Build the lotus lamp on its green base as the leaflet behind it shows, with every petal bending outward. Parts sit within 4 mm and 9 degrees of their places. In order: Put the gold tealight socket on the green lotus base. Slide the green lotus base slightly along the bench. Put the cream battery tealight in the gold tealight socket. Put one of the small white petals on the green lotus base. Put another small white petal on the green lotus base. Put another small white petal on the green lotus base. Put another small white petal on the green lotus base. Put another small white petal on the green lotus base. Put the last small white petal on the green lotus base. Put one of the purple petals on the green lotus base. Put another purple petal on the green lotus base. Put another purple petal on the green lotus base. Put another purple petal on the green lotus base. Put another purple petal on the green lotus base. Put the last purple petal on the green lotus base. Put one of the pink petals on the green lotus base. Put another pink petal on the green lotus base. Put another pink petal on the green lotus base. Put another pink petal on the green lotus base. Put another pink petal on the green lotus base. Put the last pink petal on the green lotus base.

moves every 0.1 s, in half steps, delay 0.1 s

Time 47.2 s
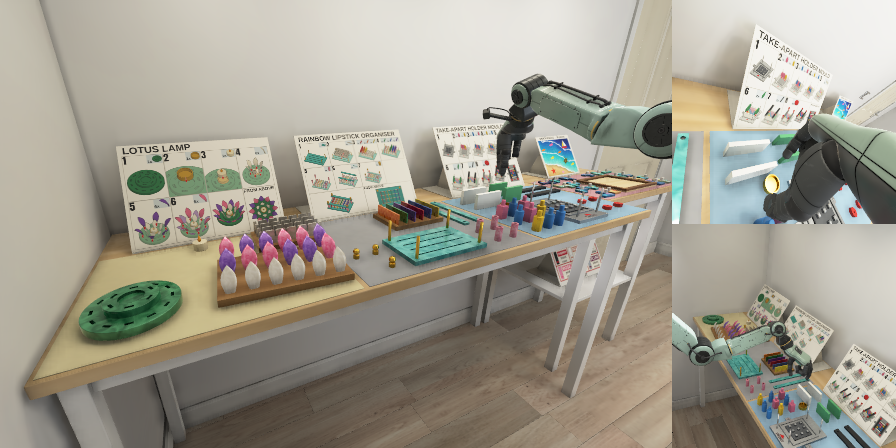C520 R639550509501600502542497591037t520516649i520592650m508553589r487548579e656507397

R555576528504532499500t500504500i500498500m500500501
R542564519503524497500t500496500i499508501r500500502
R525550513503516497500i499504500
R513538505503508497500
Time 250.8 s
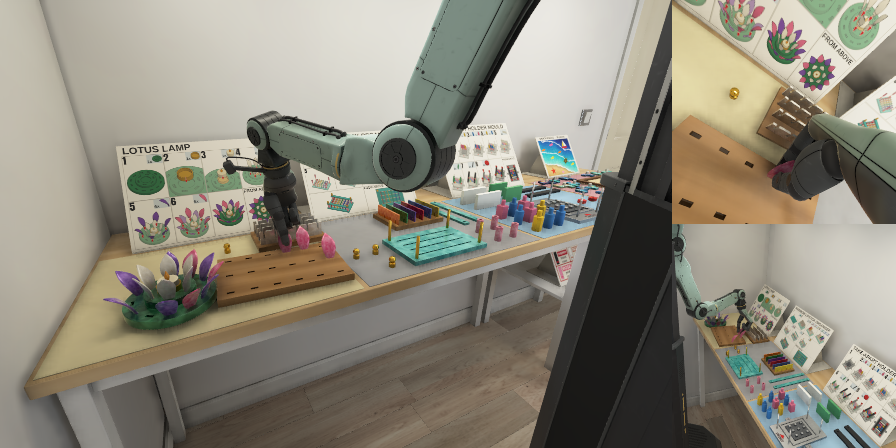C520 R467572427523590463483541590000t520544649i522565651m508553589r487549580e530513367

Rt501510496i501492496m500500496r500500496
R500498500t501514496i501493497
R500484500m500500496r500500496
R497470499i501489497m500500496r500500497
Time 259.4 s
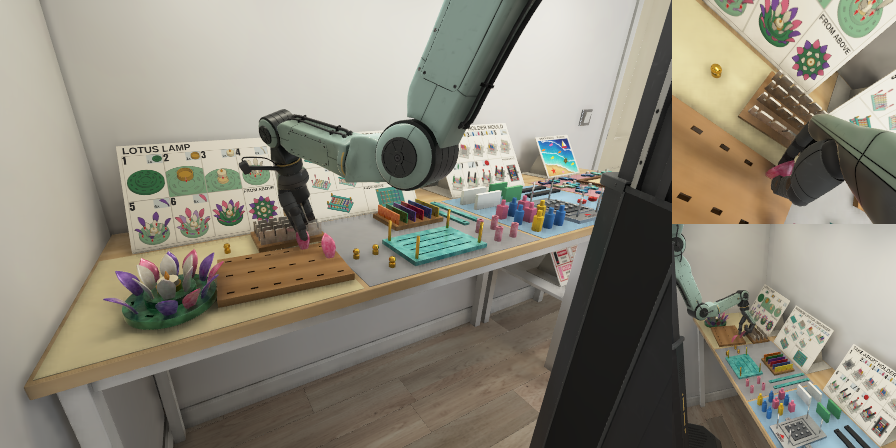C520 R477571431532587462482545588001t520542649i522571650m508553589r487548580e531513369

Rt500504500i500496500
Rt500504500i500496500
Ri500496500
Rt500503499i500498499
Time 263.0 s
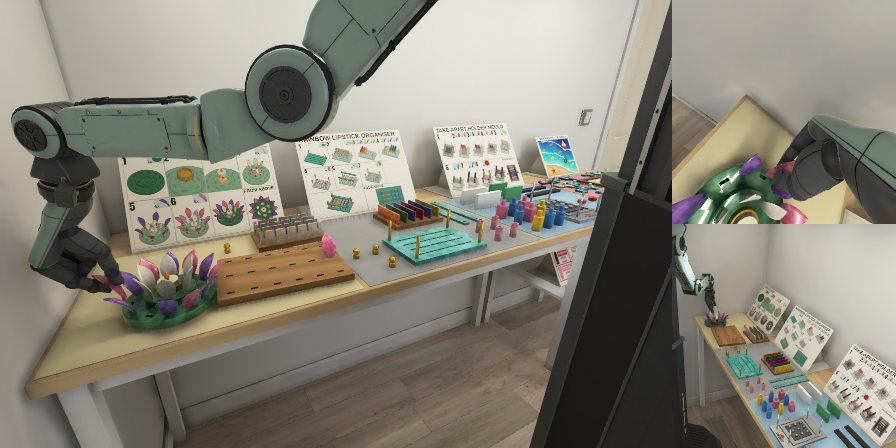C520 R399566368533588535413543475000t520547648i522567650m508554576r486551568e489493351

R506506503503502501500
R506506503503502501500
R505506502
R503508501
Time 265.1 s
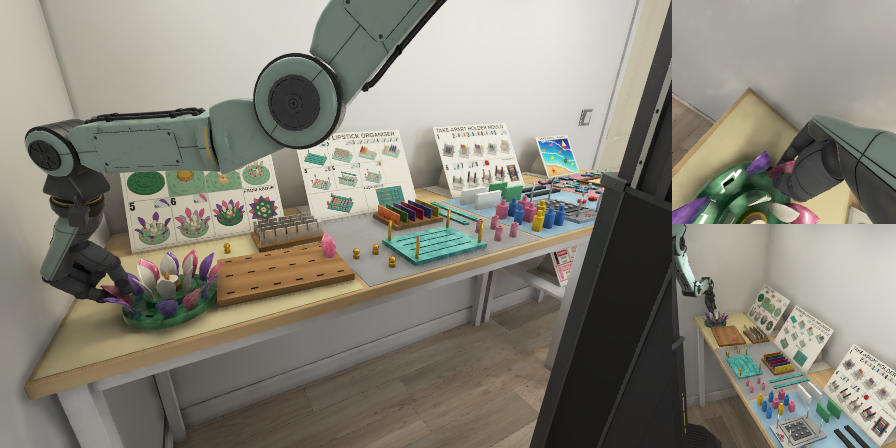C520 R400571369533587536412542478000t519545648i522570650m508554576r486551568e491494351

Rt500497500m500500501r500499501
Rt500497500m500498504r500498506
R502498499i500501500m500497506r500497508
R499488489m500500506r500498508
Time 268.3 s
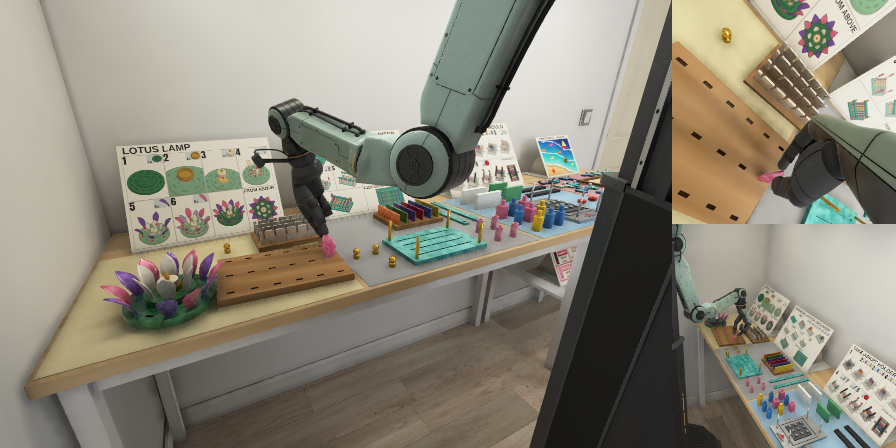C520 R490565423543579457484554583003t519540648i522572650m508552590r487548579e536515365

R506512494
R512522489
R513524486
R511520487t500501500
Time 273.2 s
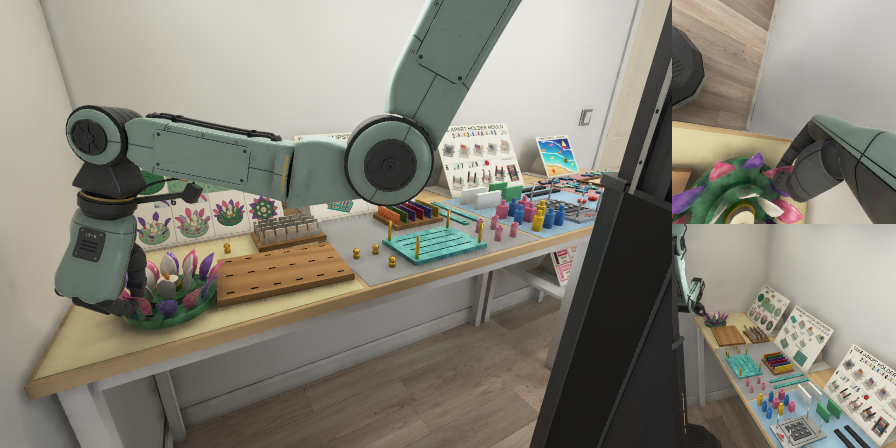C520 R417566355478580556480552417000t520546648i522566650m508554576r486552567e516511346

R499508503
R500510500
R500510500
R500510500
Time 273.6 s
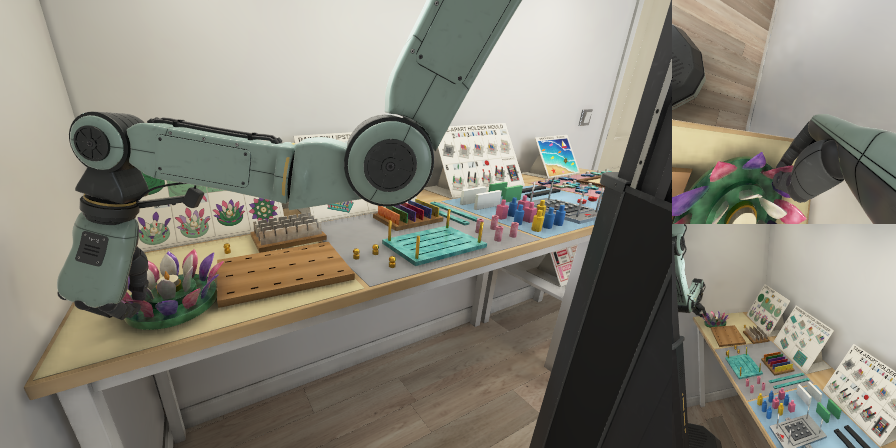C520 R417568356478580556480552417000t520546648i522566650m508554576r486552567e516511346

R501510502
R501508502
hold
hold
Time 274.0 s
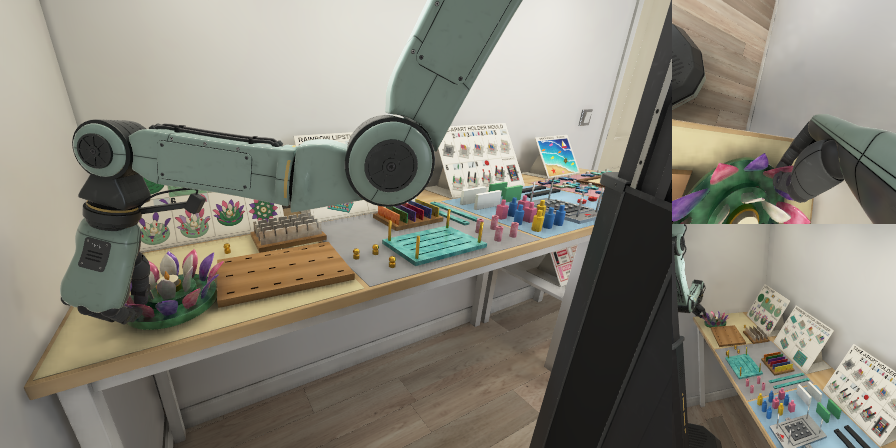C520 R417570356478580556480552417000t520546648i522566650m508554576r486552567e516511346

Rt501506499i501493498
Rt500502499i500498499
Rt500499500i500501500
hold
Rt500499500i500501500
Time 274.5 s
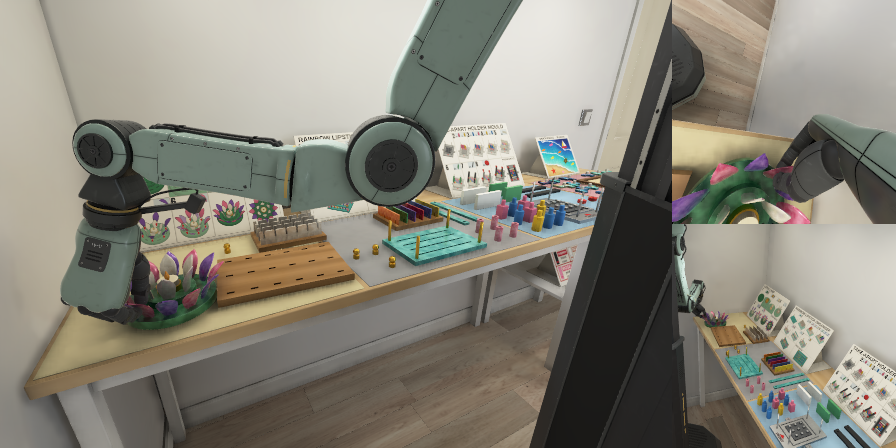C520 R417570356478580556480552417000t519544648i522567650m508555576r486552567e516511346

Ri500501500
Rt500497500i499503500
Rt500496500i499504500
Rt500497500m500499501r500499501
Ri500503500m500499506r500498505
R501498497m500498508r500497508
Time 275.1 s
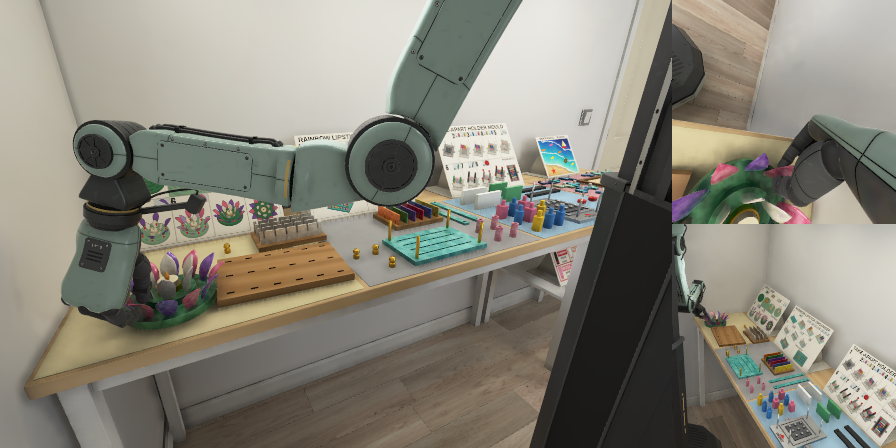C520 R417570356478580556480552417003t519541648i521571650m508554578r487551569e516511346

R502490487t501499500m500499505r500497508
R505482479499500498500m500500503r500499506
R507474471497500499500m500500503r500500504
R511470462495504498500t500497500i499503500r500500503
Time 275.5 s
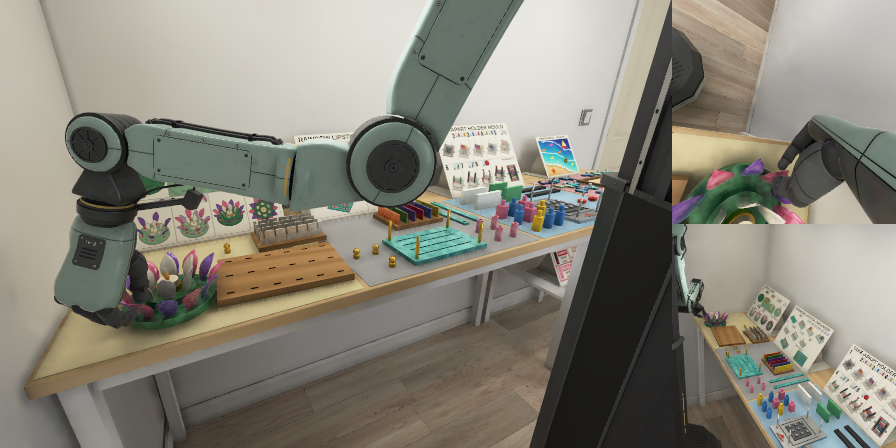C520 R418566352479581555481552417004t520540648i522572650m508553584r487549578e517511344

R520464448485514497500t500494500i499506500m500500503
R528458435474526494500t500491500i499509500m500500503
R539456422461534491500t500489500i499511500
R545458416452538492500i499508500m500500502
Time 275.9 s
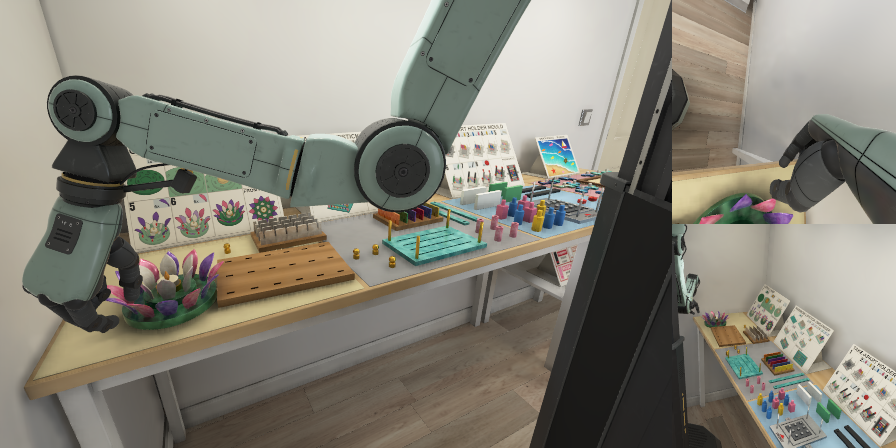C520 R425558336490591541467536413016t520531648i521581650m508553588r487548579e519512343

R547464415451536493500
R546468418451534495500m500500501
R540474431460526497500
R532480446470518498500
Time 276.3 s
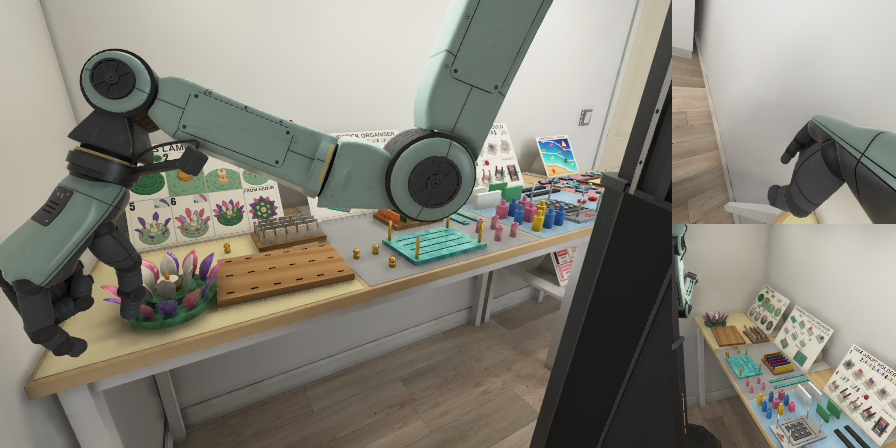C520 R435550317499600509446507416023t520527648i520585650m508553589r487548579e529516343

R524486460481512499500
R514490472490506499500
R508494485
hold
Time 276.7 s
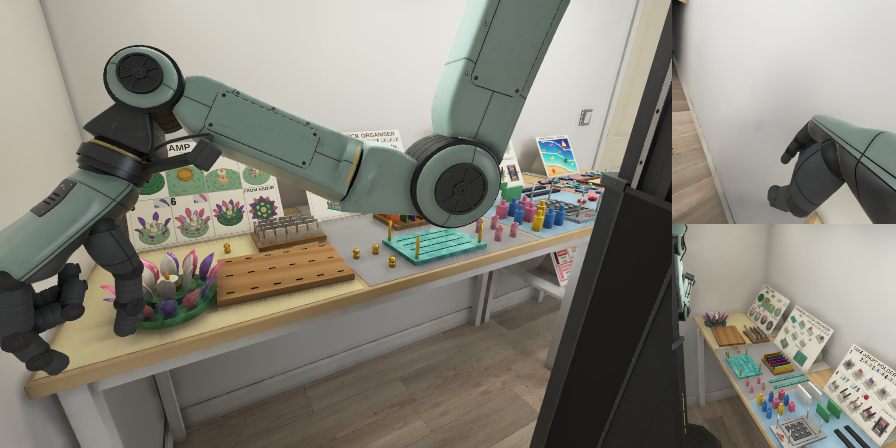C520 R439548310500600500442500419023t520527648i520585650m508552589r487548579e534517342

hold
hold
hold
hold
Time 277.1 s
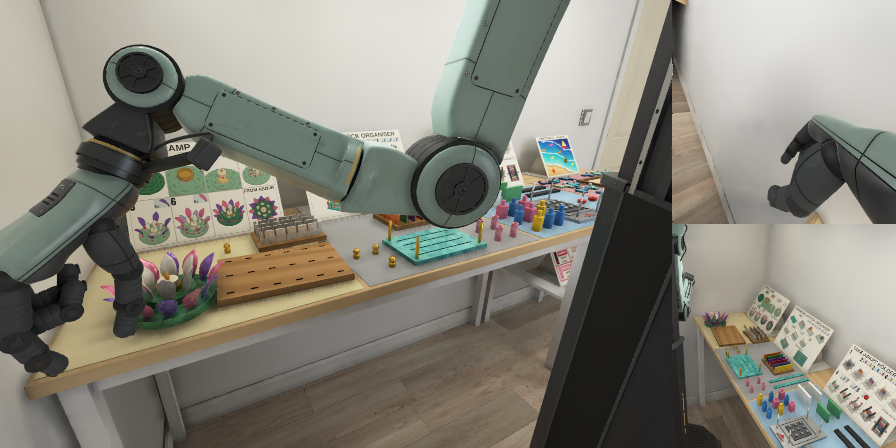C520 R439548310500600500442500419023t520527648i520585650m508552589r487548579e534517342

hold
hold
hold
hold
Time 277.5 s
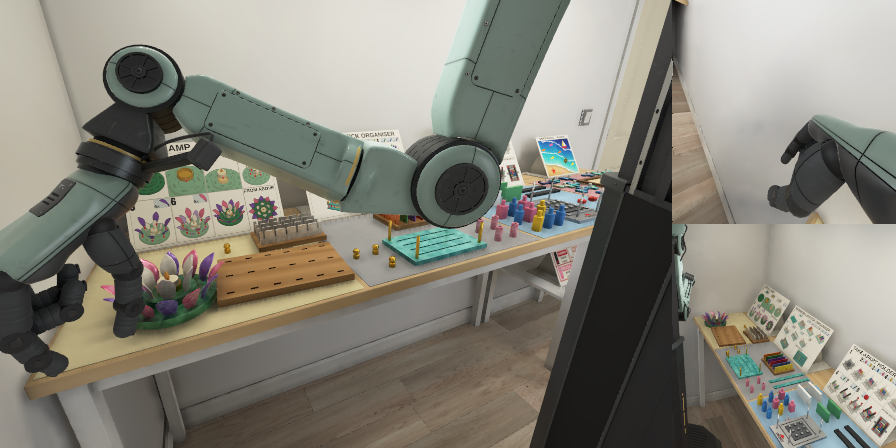C520 R439548310500600500442500419023t520527648i520585650m508552589r487548579e534517342

hold
hold
hold
hold
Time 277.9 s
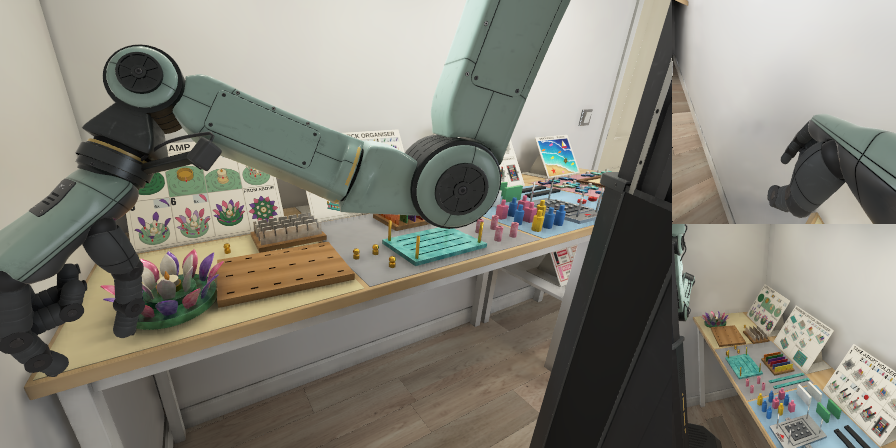C520 R439548310500600500442500419023t520527648i520585650m508552589r487548579e534517342

done
